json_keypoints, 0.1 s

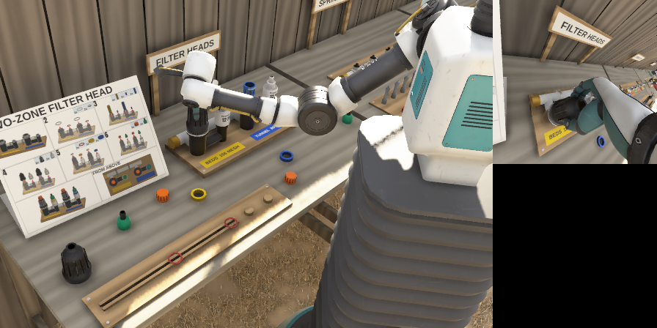R 564 -315 174, 0 0 -100, 10 -100 0, 47, tips 15 16 124, 24 78 125, 6 78 125, -10 42 57, -22 42 51. Base. Camera 347 858 987, 4 -76 -65, -99 -11 6
{"arm": {"points": [564.3, -314.9, 293.5, 560.4, -281.9, 173.4, 567.0, -348.4, 173.6], "thumb": [15.3, 16.2, 124.4], "index": [24.0, 78.1, 125.3], "middle": [5.7, 78.2, 125.0], "ring": [-10.1, 42.0, 56.5], "little": [-21.8, 41.6, 51.4]}, "base": [0.0, 0.0, 0.000]}

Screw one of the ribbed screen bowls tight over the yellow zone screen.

{"arm": {"points": [564.4, -316.6, 293.2, 570.6, -291.4, 173.2, 556.6, -341.5, 173.2], "thumb": [17.8, 46.5, 116.7], "index": [22.1, 61.1, 122.2], "middle": [5.4, 65.0, 121.6], "ring": [-10.0, 42.6, 56.0], "little": [-21.3, 41.2, 51.5]}, "base": [0.1, 0.1, 0.000]}
